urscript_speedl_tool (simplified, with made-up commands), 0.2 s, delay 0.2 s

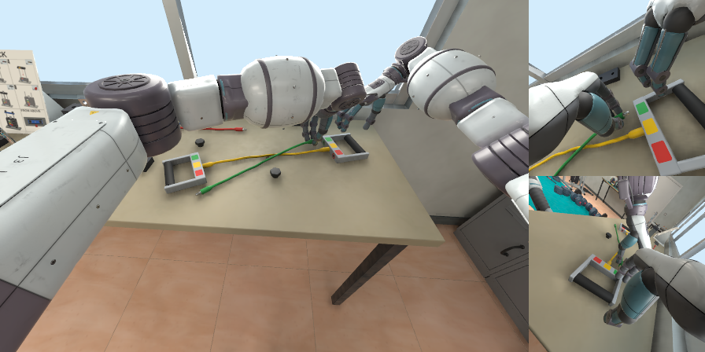R 334 373 636, -12 99 -3, -96 -12 -27, 84, tips 21 6 153, 30 110 155, 6 110 155. L 179 402 598, 0 100 0, 30 0 -95, 8, tips 21 -43 153, 29 -71 154, 5 -71 155. Base. Camera 439, 0 71 71, 100 0 0

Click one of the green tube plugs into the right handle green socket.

right: speedl(in_tool([0.000, 0.000, 0.000, 0.00, 0.00, 0.00]), a=5)
right: rq_move(75)
right: set_thumb([0.000, 0.000, 0.000])
right: set_index([0.000, 0.000, 0.000])
right: set_middle([0.000, 0.000, 0.000])
left: speedl(in_tool([0.004, 0.004, 0.009, 0.00, 0.00, 0.00]), a=5)
left: rq_move(255)
left: set_thumb([0.000, 0.000, 0.000])
left: set_index([0.000, 0.000, 0.000])
left: set_middle([0.000, 0.000, 0.000])
set_base([0.000, 0.000, 0.00])
